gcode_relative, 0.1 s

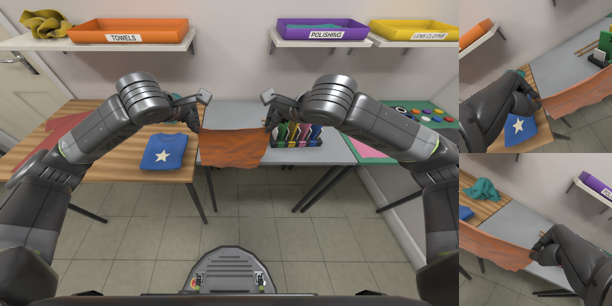R 474 -122 234, 11 21 -97, 99 -1 11, 0, tips 15 41 125, 16 53 126, 6 45 63, -10 43 56, -22 42 51. L 476 102 234, 11 -17 -98, -99 0 -11, 0, tips 14 -37 124, 17 -47 124, 7 -45 62, -10 -43 56, -22 -42 51. Base. Head 0 47. Camera 105 0 564, 63 0 -78, 0 -100 0

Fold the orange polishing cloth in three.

T1 G91 G1 X0.3 Y-0.1 Z-11.2 A0.0 B0.5 C0.0 S0.0
T2 G91 G1 X-0.1 Y0.0 Z-11.0 A0.0 B0.4 C0.0 S0.0
